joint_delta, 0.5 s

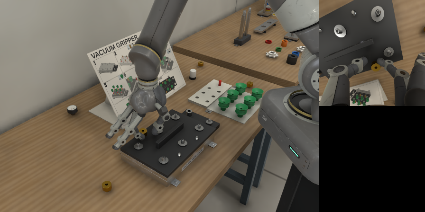R joints 38 35 1 122 -7 27 -58, 415 -264 880, 0 1 -100, 97 24 0, 26, tips 0 -25 175, 30 123 159, 0 25 179, -30 123 158. Torso joints 819. Base. Camera 563 500 1510, -19 -80 -56, -97 23 0

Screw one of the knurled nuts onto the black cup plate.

R499515497466494518498499t500499500i500502498m500497499r500501499 B500500499
